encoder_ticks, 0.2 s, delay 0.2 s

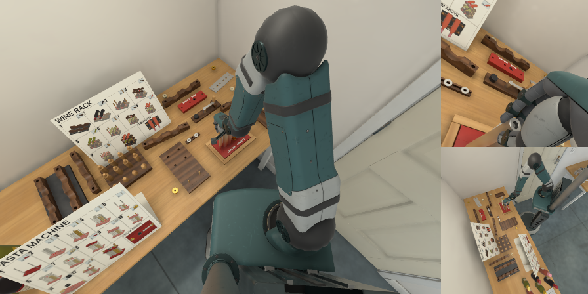R joints -26 34 136 -28 1, 443 206 193, 1 2 -100, 90 43 2, 8, tips 15 34 124, 24 57 125, 6 58 125. Torso joints 798. Base. Head 4 64. Camera 2 177 929, 44 3 -90, 6 -100 0
1750,2435,3599,1726,2058,8,15,34,124,24,57,125,6,58,125,798,0,0,2048,2090,2772

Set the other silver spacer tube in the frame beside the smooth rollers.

1749,2534,3569,1654,2058,0,17,47,120,23,50,123,6,53,122,798,0,0,2048,2090,2771
